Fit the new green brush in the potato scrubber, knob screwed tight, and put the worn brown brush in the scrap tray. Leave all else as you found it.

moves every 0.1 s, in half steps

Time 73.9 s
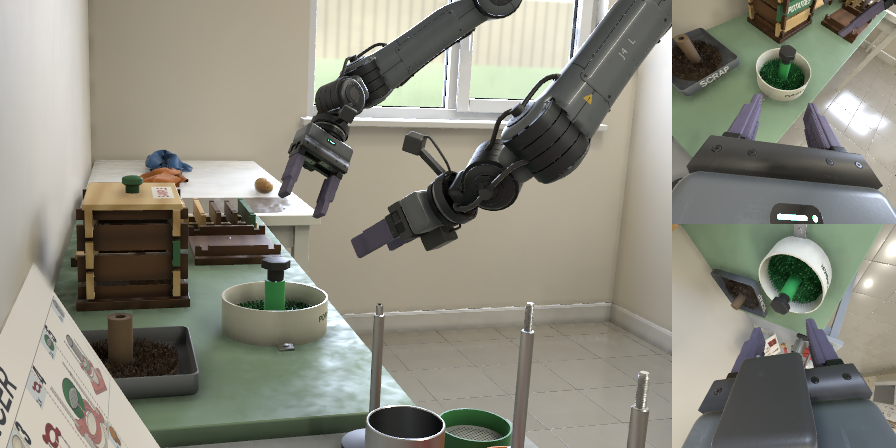C512 R487561566474576441580551531060e568469622 L514566516437555555566500575059e602469494

hold
hold
hold
hold
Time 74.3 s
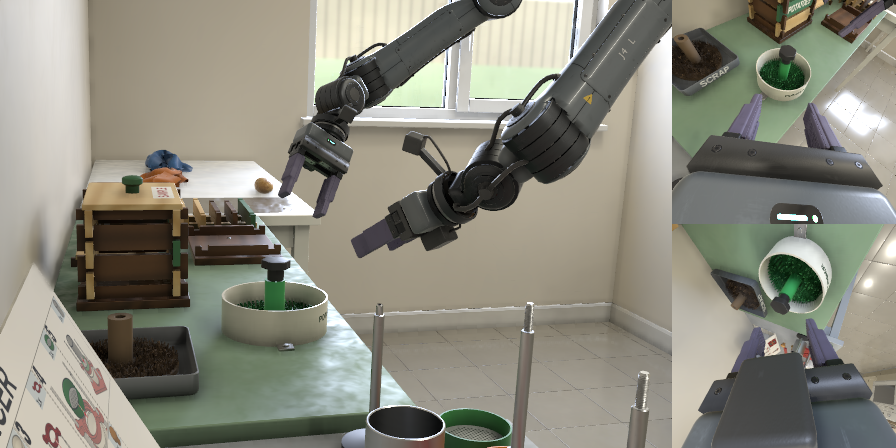C512 R487561566474576441580551531060e568469622 L514566516437555555566500575059e602469494

done
